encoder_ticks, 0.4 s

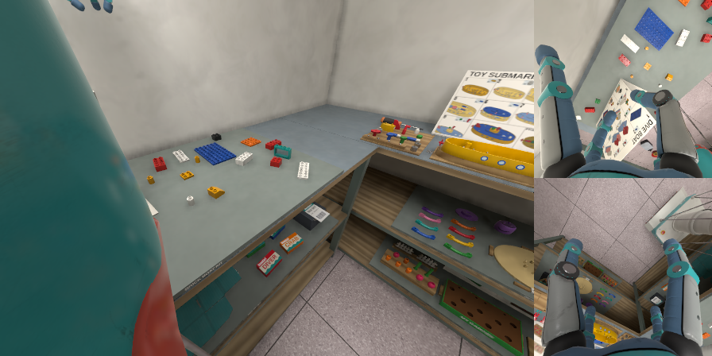R joints 77 75 -54 98 -81 104 133, 460 -360 349, -1 0 -100, 1 100 0, 126, tips 0 -73 123, 72 0 123, 0 72 123, -72 0 123. L joints 72 134 -74 84 -67 99 -37, 170 711 417, 0 1 -100, 99 -11 0, 32, tips 0 23 123, 94 0 110, 0 -23 123, -94 0 110. Torso joints 515. Base. Head 52 34. Camera 135 69 326, 51 65 -57, 78 -62 0
2918,2897,1430,3164,1131,3227,3556,126,0,-73,123,72,0,123,0,72,123,-72,0,123,2870,3574,1203,3004,1282,3172,1629,32,0,23,123,94,0,110,0,-23,123,-94,0,110,515,0,0,2048,2635,2440

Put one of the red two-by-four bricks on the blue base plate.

2918,2895,1429,3159,1128,3227,3553,126,0,-73,123,72,0,123,0,72,123,-72,0,123,2869,3572,1206,3005,1281,3173,1632,32,0,23,123,97,0,107,0,-23,123,-97,0,107,515,54,2,2071,2634,2440
